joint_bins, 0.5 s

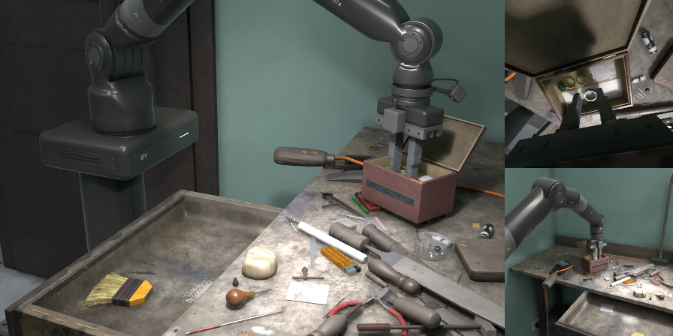R joints 17 49 12 71 -11 62 -61, 747 -127 83, -1 0 -100, 84 -55 0, 29. Camera 906 -1108 453, -39 85 -36, 91 42 0

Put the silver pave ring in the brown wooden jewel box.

128 113 130 113 131 158 125 139
